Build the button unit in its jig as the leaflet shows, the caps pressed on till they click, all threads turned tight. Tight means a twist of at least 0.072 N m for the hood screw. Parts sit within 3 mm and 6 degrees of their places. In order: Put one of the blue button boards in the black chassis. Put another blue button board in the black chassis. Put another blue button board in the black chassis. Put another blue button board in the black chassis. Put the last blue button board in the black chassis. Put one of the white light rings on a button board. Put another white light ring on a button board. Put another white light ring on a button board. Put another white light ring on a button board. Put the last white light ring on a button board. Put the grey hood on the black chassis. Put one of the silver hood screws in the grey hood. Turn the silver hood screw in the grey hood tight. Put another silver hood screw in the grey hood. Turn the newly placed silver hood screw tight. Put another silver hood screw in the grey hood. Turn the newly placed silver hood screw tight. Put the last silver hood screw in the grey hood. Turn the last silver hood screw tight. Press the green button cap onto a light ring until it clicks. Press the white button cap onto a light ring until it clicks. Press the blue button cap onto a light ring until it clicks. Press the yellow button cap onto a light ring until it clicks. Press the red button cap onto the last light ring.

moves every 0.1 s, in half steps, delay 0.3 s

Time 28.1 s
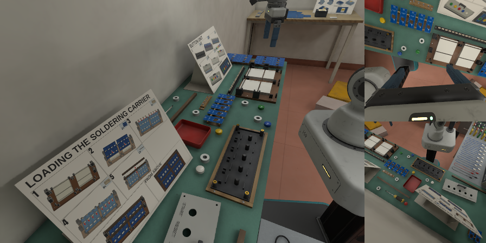C538 R587567464500600500511500599110e614468385

hold
B497500494
B489500480
B479501458
R506498500 B471501440
R504500500 B468500430
B470501424
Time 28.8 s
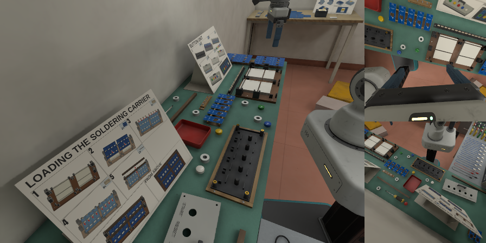C538 R592567465500600500513500599110e616468385

R501500502 B476501428
B485501443
hold
R493502500
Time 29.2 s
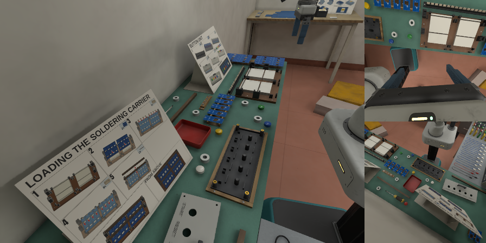C538 R621567468500600500527500596110e633468385

hold
hold
hold
hold
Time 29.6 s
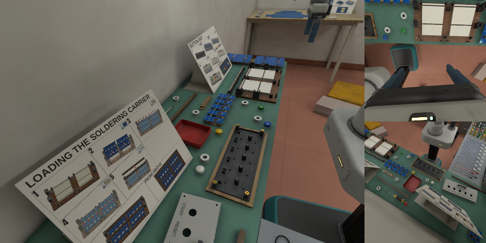C538 R631567470500600500533500594110e639468386

R497500500
hold
hold
R487508495500500500460 B500500500
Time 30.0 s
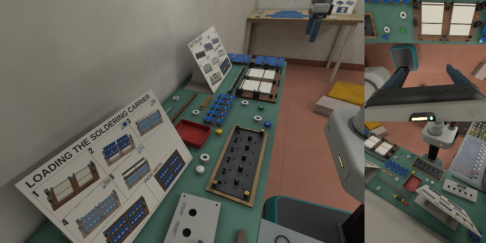C538 R632567470500600500534500594110e640468386

R469518487500502500460
R446530479500502500460
R427540473500502500460
R417546468500502500460
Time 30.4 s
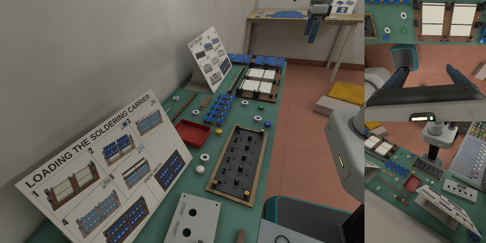C538 R630569469500600500534500594106e639468386

R413548466500502500461
R411550464501504502500
R411550464
R411550464500502503500
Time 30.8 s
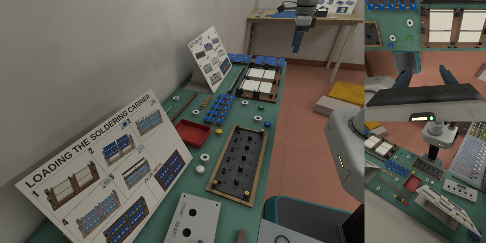C538 R614578463501600500535500593070e635469387

R410550466498502501500
R410550466498504501500
R411550464
R411550464501502502500
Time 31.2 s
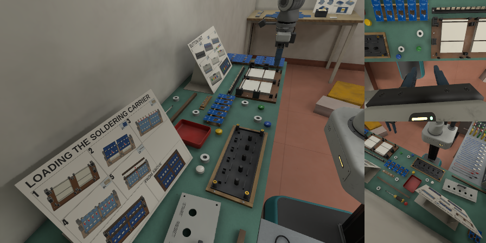C538 R594589455500600500538500593044e628471390

R410550466501504502500
R410550466
R411550467
R410550466500504503500
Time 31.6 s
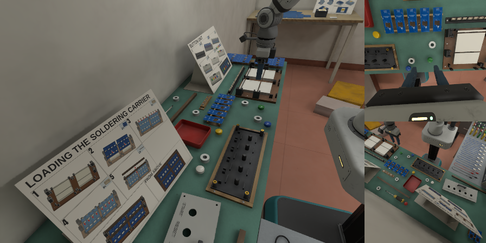C538 R575600447501600500540500592044e617475395

R410550466
R410550466500502500500
R411550467500502500500
R414548468500504503500
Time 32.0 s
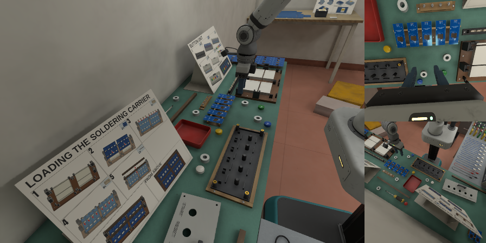C538 R555611440500600500542500591044e602481398

R419544469500504503500
R433538474
R449534480
R472526488
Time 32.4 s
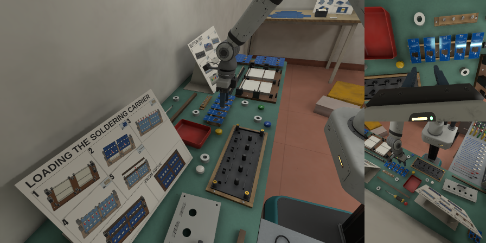C538 R536622432500600500544500590044e587490399

R490520497
R498510501
R500504500500502500500
hold
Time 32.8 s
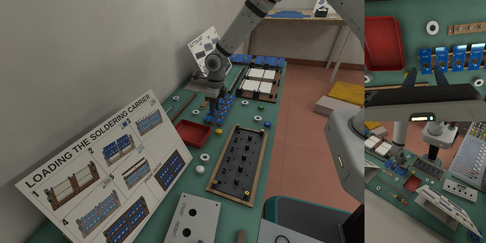C538 R527629428500600500544500590044e578498398

hold
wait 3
R500512503
R498526504
R498538504
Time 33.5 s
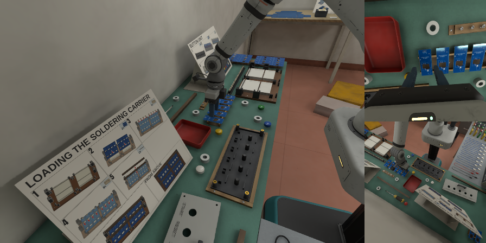C538 R527630429500600500545500589044e577499399

R498540504
R500532503
R501520502
R500508500
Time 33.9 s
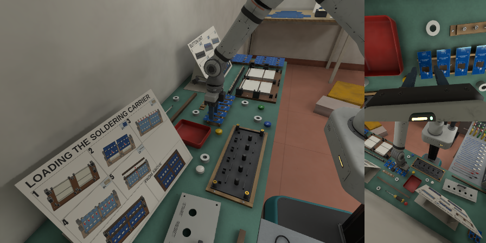C538 R526635429500600500545500589044e575502400

hold
hold
R500500500500500500487
hold
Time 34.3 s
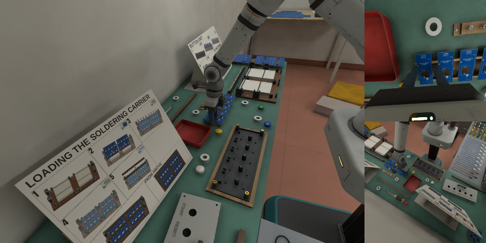C538 R526640430500600500545500589044e573505402

hold
hold
hold
hold
R502482499
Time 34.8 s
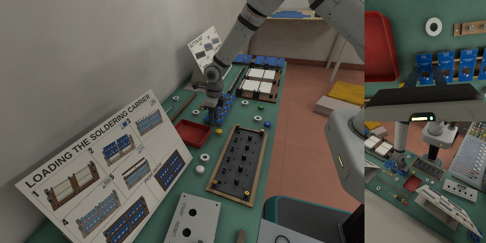C538 R526640430500600500545500589038e573505402

R501464494
R501448477
R503442456
R505458428
R506482408
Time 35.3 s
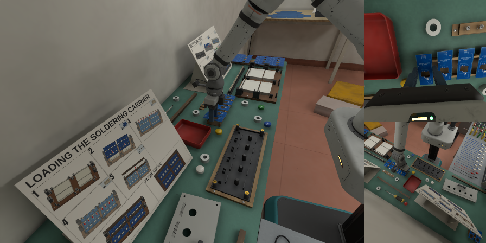C538 R526636429500600500545500589038e575503400

R505496399
R504500397
R506500398
R506500398
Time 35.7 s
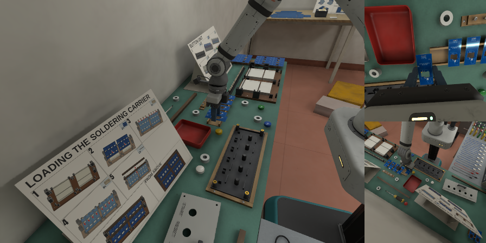C538 R527628415500600500545500589038e578494391

R506500398
R505500396
R505498396
R506498398
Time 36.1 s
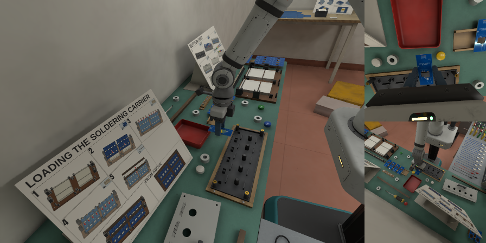C538 R528628392500600501545499589038e577491378

R506500398
R506500401
R504500412
R504504426
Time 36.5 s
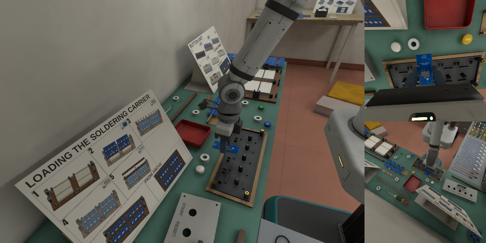C538 R530627370500600501545499589038e577489365

R503518449
R501530470
R499528488
R500520497
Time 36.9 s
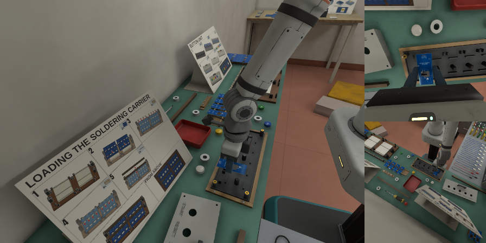C538 R531628350500600501545499589038e578489354

R500510500
hold
hold
hold
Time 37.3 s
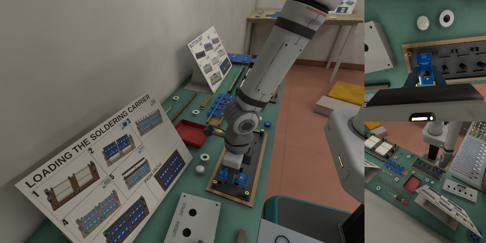C538 R531634346500600500545500589038e574492352

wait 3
R504504502500498500500
R506508505
R506508505500498500500
R503504505
R502502503
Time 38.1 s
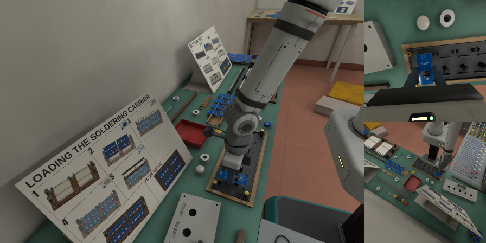C538 R531634346500600500545500589038e573493352

hold
hold
hold
hold
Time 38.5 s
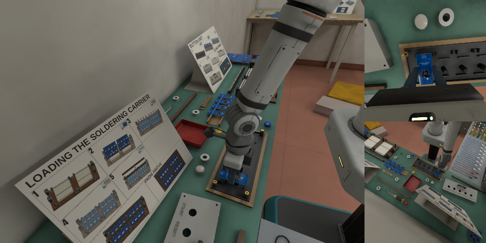C538 R532635347500600500544500590038e573493352

R502504499
R502508499
R500508500
R498508501
R500508500
R500508500
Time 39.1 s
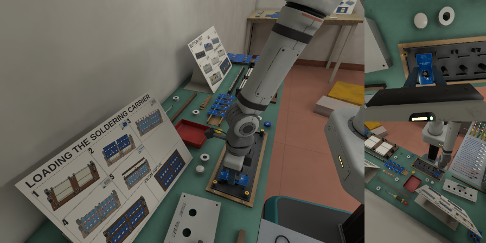C538 R532636347500600500544500590038e572494352

R500508500
R500508500
R500508500
R500506500
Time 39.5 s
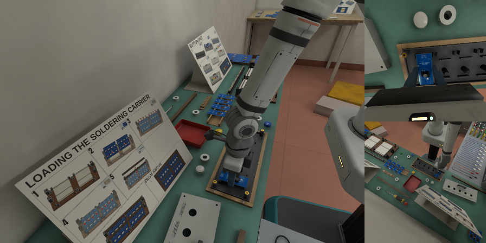C538 R532638347500600500544500590038e571495352

R500504500
R500504500500500500510
R500504500500500500506
R500500500
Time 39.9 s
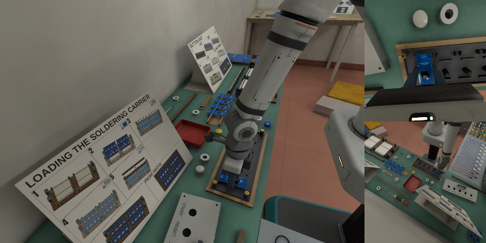C538 R532640347500600500544500590038e570496352

hold
hold
hold
hold
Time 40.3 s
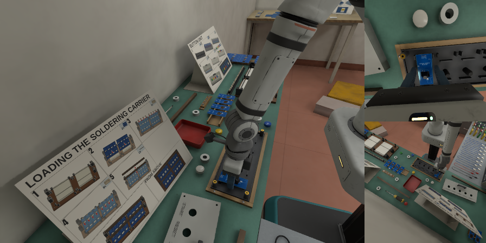C538 R532640347500600500544500590045e570496352

hold
R500482500
R501462504
R501444526
R501438553
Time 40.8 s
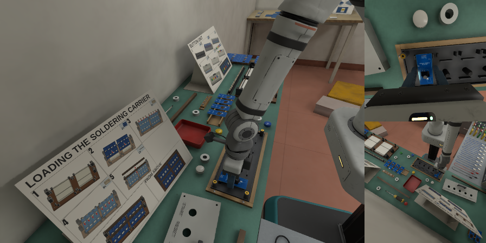C538 R532640347500600500544500590044e570496352

R501458582
R503484601
R500498608
R499500610
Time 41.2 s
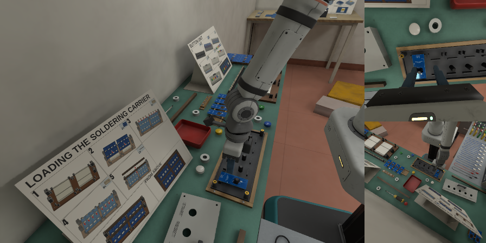C538 R532628355500600500544500590044e577489356

R501500612
R501500612
R501500609
R501500609502502499500
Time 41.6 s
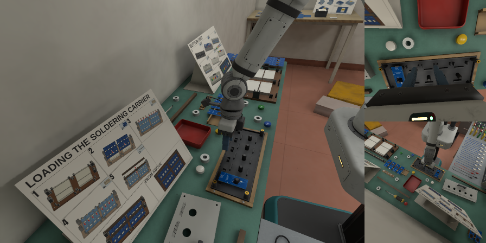C538 R532627379500600500544501590044e579488370

R502500611
R501500612
R501500609
R500500608
